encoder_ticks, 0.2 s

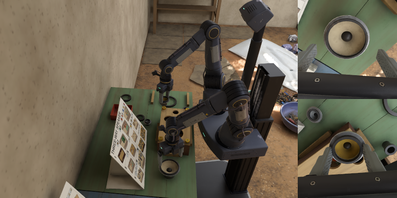R joints -54 22 -47 114 -5 54 58, 384 -157 184, 0 0 -100, -72 -70 0, 55. L joints 4 22 -1 108 -26 51 -58, 426 270 130, 0 0 -100, -94 -35 0, 109. Torso joints 530. Base. Camera 655 1145 1209, -10 -78 -61, -99 13 1
1430,2300,1519,3342,1993,2660,2710,55,2097,2302,2037,3278,1756,2625,1389,109,530,0,0,2048

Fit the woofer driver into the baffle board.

1374,2331,1563,3328,2014,2673,2680,45,2097,2302,2037,3278,1756,2624,1389,109,530,0,0,2048
